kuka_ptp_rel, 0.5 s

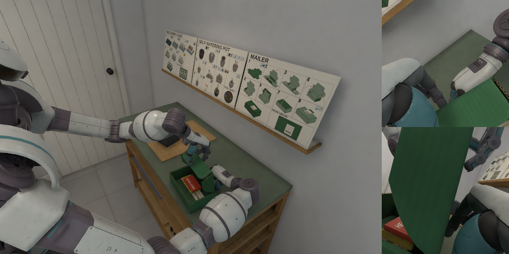R joints 50 20 -18 65 100 -89 -77, 705 -109 45, -16 58 -80, 7 81 58, 24, tips 22 28 153, 22 88 155, 9 55 93. L joints 66 15 -55 109 24 -103 54, 657 -90 196, -8 1 -100, -99 10 8, 27, tips 21 -26 153, 22 -91 155, 8 -54 93. Torso joints 517. Base. Camera 220 -685 866, 47 69 -55, 83 -56 -1

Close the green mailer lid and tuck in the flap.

R: PTP_REL {A1 0.10, A2 -0.04, A3 -0.02, A4 -0.20, A5 0.00, A6 -0.03, A7 -0.07}
R: GRIP(23.4)
L: PTP_REL {A1 -6.95, A2 5.45, A3 -7.81, A4 10.17, A5 -18.85, A6 8.07, A7 6.41}
L: GRIP(10.8)
L: SET_thumb({thumb_x 0.0, thumb_y -5.1, thumb_z -1.1})
L: SET_index({index_x 0.0, index_y 4.8, index_z -0.9})
L: SET_middle({middle_x 1.1, middle_y 0.1, middle_z -4.2})
